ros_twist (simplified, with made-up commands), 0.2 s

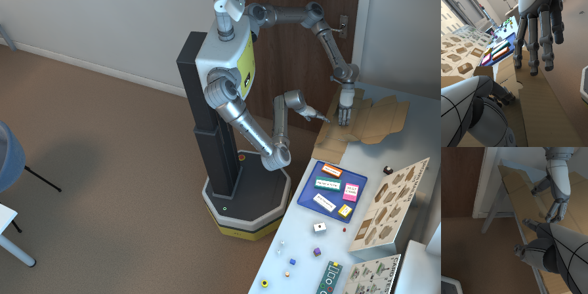R 348 91 827, -23 -15 -96, 81 52 -28, 59, tips 26 88 116, 37 158 101, 6 170 106, -29 165 88. L 533 209 795, 2 -5 -100, -7 100 -6, 104, tips 8 16 130, 25 -111 135, 7 -112 135, -11 -113 132. Base. Camera 620 -1324 2587, -29 54 -79, 94 29 -15

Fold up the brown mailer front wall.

right_twist: {linear: {x: -0.114, y: 0.017, z: -0.011}, angular: {x: 0.24, y: -0.32, z: -0.01}}
right_gripper: {position: 0.059}
right_thumb: {thumb_x: 0.000, thumb_y: 0.000, thumb_z: 0.000}
right_index: {index_x: 0.000, index_y: 0.000, index_z: 0.000}
right_middle: {middle_x: 0.000, middle_y: 0.000, middle_z: 0.000}
right_ring: {ring_x: -0.003, ring_y: 0.000, ring_z: 0.008}
left_twist: {linear: {x: -0.002, y: -0.001, z: 0.002}, angular: {x: 0.00, y: 0.00, z: 0.00}}
left_gripper: {position: 0.097}
left_thumb: {thumb_x: 0.000, thumb_y: 0.000, thumb_z: 0.000}
left_index: {index_x: 0.000, index_y: 0.000, index_z: 0.000}
left_middle: {middle_x: 0.000, middle_y: 0.000, middle_z: 0.000}
left_ring: {ring_x: 0.000, ring_y: 0.000, ring_z: 0.000}
cmd_vel: {linear: {x: 0.000, y: 0.000}, angular: {z: 0.00}}
